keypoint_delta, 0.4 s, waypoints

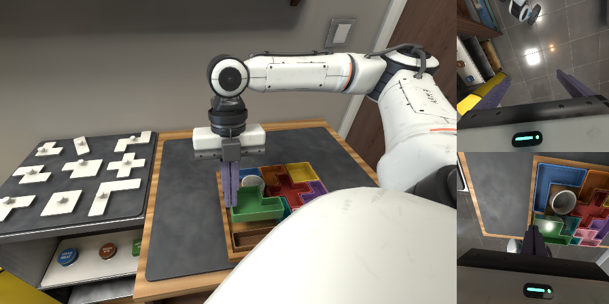R 5 375 286, 3 98 -20, 99 -1 12, 2. L -467 352 -223, -1 100 0, 1 0 -100, 128. Base. Head -48 40. Camera 478, 0 64 77, 100 0 0

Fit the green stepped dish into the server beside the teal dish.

R496513497506499499496499499 L500500500501500500501499500 B500500500 E501500
